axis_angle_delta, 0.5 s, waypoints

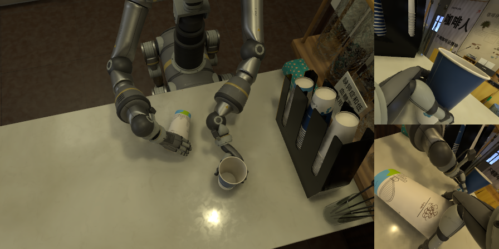R 643 -220 44, -7 3 -100, 44 90 -1, 81, tips 13 -17 100, 18 95 100, 3 98 100, -10 95 100, -24 92 83. L 817 -59 66, 81 -47 -36, -50 -86 0, 81, tips 13 7 104, 18 -85 105, 3 -86 105, -10 -87 102, -23 -85 87. Camera 1062 -298 1156, -40 12 -91, 24 97 2

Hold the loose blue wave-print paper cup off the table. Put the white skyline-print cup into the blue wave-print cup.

right position: 0.0 0.0 0.0; rotation: 0.28 -0.96 -0.09 0.2; gripper: 7.6; thumb: 0.0 1.0 0.4; index: 0.0 -0.9 0.4; middle: 0.0 -1.3 0.5; ring: 0.0 -1.3 0.2; little: 0.1 -1.0 0.6
left position: -0.1 0.0 0.0; gripper: 5.6; thumb: 0.0 -1.0 0.1; index: 0.0 0.8 0.0; middle: 0.0 0.6 0.0; ring: 0.0 1.1 0.0; little: 0.0 0.8 0.4
